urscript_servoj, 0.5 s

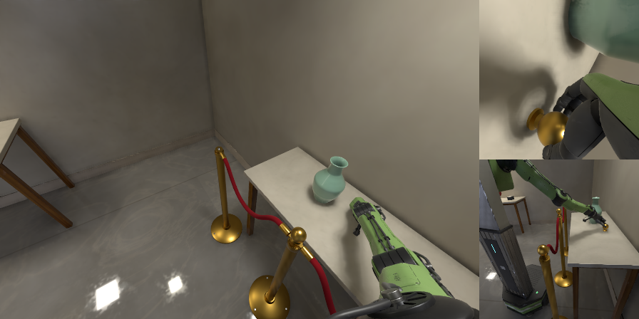R joints 13 43 39 -23 -22, 404 -714 804, -20 -80 -57, 96 -4 -28, 47, tips 15 14 125, 24 77 126, 6 74 125, -10 41 66. Torso joints 785. Base. Camera 130 -24 1547, 71 -21 -67, -28 -96 0
servoj([0.2231, 0.7510, 0.6850, -0.4093, -0.3905])
rq_move(131)
set_thumb([0.015, 0.014, 0.125])
set_index([0.024, 0.077, 0.126])
set_middle([0.006, 0.074, 0.125])
set_ring([-0.010, 0.041, 0.066])
set_torso([0.785])
set_base([0.000, 0.000, 0.0000])

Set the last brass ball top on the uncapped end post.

servoj([0.1634, 0.7784, 0.7988, -0.4774, -0.3480])
rq_move(179)
set_thumb([0.016, 0.032, 0.121])
set_index([0.023, 0.067, 0.124])
set_middle([0.006, 0.066, 0.123])
set_ring([-0.010, 0.041, 0.061])
set_base([0.000, 0.000, -0.0003])
